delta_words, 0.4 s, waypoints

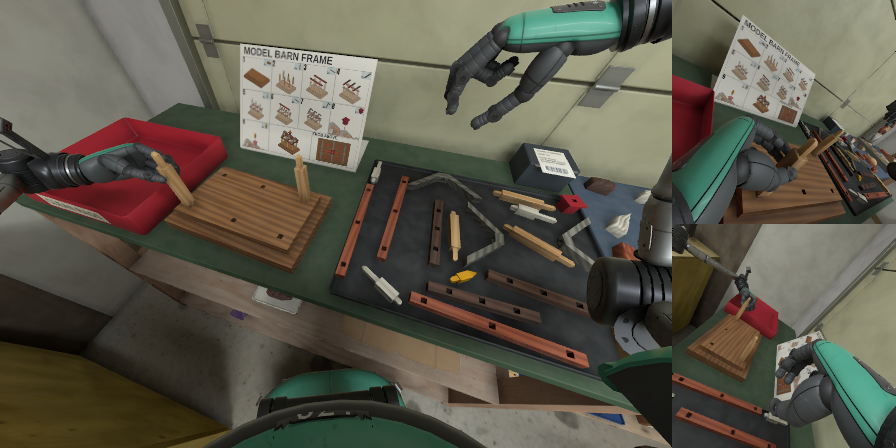R 186 145 318, -31 94 14, -85 -34 40, 26, tips 15 26 125, 23 68 125, 6 67 125, -10 40 66, -22 39 60. L -350 301 365, 91 26 -32, -34 4 -94, 15, tips 15 -36 126, 21 -65 127, 4 -65 128, -10 -40 66, -21 -39 60. Base. Camera 443, 1 78 62, 100 -1 0

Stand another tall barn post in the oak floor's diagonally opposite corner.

R right 0 close 1t500499500i500500500r500500500l500500500 L down 7 near 1 close 15t499479493i499510497m501510496l500500500 B500500500
